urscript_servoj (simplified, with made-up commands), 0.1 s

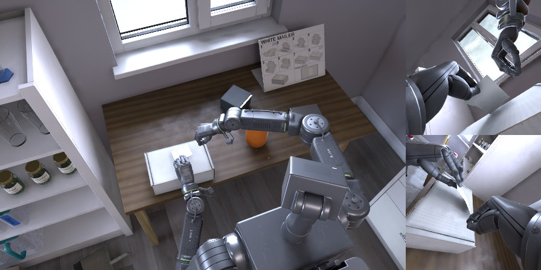R joints 86 18 -93 78 98 -37 -14, 581 82 140, 7 19 -98, 37 91 21, 0, tips 12 35 104, 18 43 105, 4 41 105, -10 43 102, -23 44 92. L joints -4 25 -20 121 -75 -27 90, 530 176 154, 95 -4 -31, -31 0 -95, 0, tips 14 -35 104, 16 -43 105, 4 -42 104, -10 -37 100, -23 -40 92. Torso joints 641. Base. Camera -131 293 1261, 55 -17 -82, -34 -94 -3
right: servoj([1.5090, 0.3228, -1.6258, 1.3586, 1.7158, -0.6435, -0.2454])
right: rq_move(255)
right: set_thumb([0.012, 0.035, 0.104])
right: set_index([0.018, 0.043, 0.105])
right: set_middle([0.004, 0.041, 0.105])
right: set_ring([-0.010, 0.043, 0.102])
right: set_little([-0.023, 0.044, 0.092])
left: servoj([-0.0662, 0.4331, -0.3457, 2.1188, -1.3175, -0.4680, 1.5727])
left: rq_move(255)
left: set_thumb([0.014, -0.035, 0.104])
left: set_index([0.016, -0.043, 0.105])
left: set_middle([0.004, -0.042, 0.104])
left: set_ring([-0.010, -0.037, 0.100])
left: set_little([-0.023, -0.040, 0.092])
set_torso([0.641])
set_base([0.000, 0.000, 0.0000])

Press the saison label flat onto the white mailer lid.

right: rq_move(254)
right: set_thumb([0.013, 0.039, 0.103])
right: set_index([0.017, 0.040, 0.104])
right: set_middle([0.003, 0.040, 0.104])
left: servoj([-0.1028, 0.4446, -0.3563, 2.1068, -1.2928, -0.4771, 1.5592])
left: set_thumb([0.017, -0.052, 0.096])
left: set_index([0.016, -0.029, 0.098])
left: set_middle([0.004, -0.036, 0.102])
